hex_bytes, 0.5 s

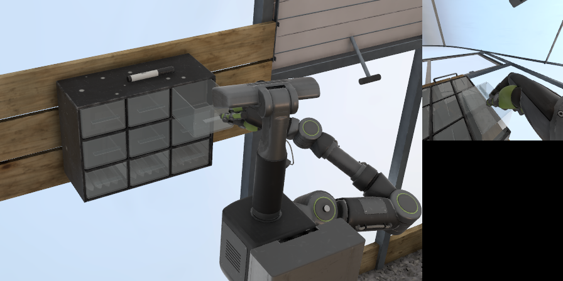R 74 938 1575, -86 32 40, -45 -83 -32, 0, tips 17 46 113, 19 63 112, 6 50 61, -12 47 56, -25 44 52. Camera 2187, 2 54 84, 100 -4 0

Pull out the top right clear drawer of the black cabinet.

80780D7E4800800800FFF7E66EE8747E88C182F800800800800800800800800800
